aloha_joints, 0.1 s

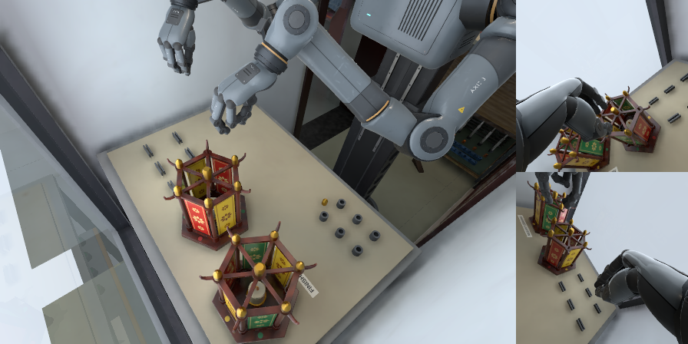R joints 22 31 2 114 45 -95 -6, 576 -270 336, 0 1 -100, 87 50 0, 0, tips 17 41 123, 24 53 125, 6 50 124, -13 41 61. L joints 42 12 -40 104 7 -96 51, 594 -21 346, 9 -1 -100, -99 7 -9, 28, tips 17 -25 123, 26 -69 125, 6 -69 124, -13 -41 67. Torso joints 799. Base. Camera 827 353 748, -39 -47 -79, -80 60 4
[0.736, 0.218, -0.706, 1.816, 0.122, -1.669, 0.882, 0.29, 0.017, -0.025, 0.123, 0.026, -0.069, 0.125, 0.006, -0.069, 0.124, -0.013, -0.041, 0.067, 0.380, 0.537, 0.034, 1.991, 0.793, -1.654, -0.105, 0.00, 0.017, 0.041, 0.123, 0.024, 0.053, 0.125, 0.006, 0.050, 0.124, -0.013, 0.041, 0.061, 0.799, 0.000, 0.000, 0.000]

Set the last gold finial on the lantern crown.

[0.726, 0.224, -0.707, 1.821, 0.122, -1.661, 0.879, 0.29, 0.016, -0.024, 0.123, 0.026, -0.069, 0.125, 0.006, -0.069, 0.124, -0.013, -0.041, 0.067, 0.381, 0.536, 0.033, 1.991, 0.792, -1.653, -0.105, 0.00, 0.018, 0.044, 0.122, 0.024, 0.050, 0.124, 0.006, 0.049, 0.123, -0.013, 0.042, 0.061, 0.799, 0.000, 0.000, 0.000]
